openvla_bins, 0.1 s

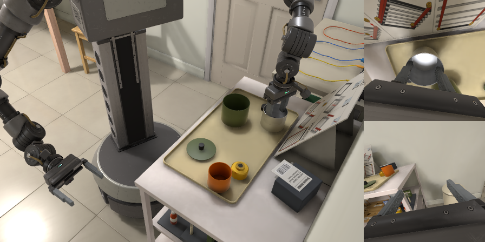R -294 204 981, 82 45 -36, -57 57 -59, 110. L 340 -34 1170, 1 72 69, -85 37 -38, 57. Base. Camera 1545, 0 -73 -69

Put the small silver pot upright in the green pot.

128 128 128 128 128 128 255 128 128 128 128 128 128 147 128 128 128
